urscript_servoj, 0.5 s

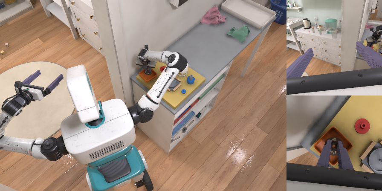R joints -24 129 4 109 -82 50 73, 464 -459 104, 26 -20 -94, -63 -77 0, 18. L joints 84 59 -16 135 95 -80 -137, 373 133 477, 70 -65 -29, -66 -75 9, 128. Torso joints 365. Base. Camera -515 -32 1413, 51 -20 -84, -41 -91 -4
servoj([-0.4213, 2.2518, 0.0651, 1.9097, -1.4279, 0.8690, 1.2722]) # right
rq_move(218) # right
servoj([1.4633, 1.0237, -0.2842, 2.3502, 1.6558, -1.3957, -2.3922]) # left
rq_move(0) # left
set_torso([0.365])
set_base([0.000, 0.000, 0.0000])

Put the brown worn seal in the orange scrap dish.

servoj([-0.4837, 2.2572, 0.0646, 1.9183, -1.4812, 0.8161, 1.3301]) # right
rq_move(255) # right
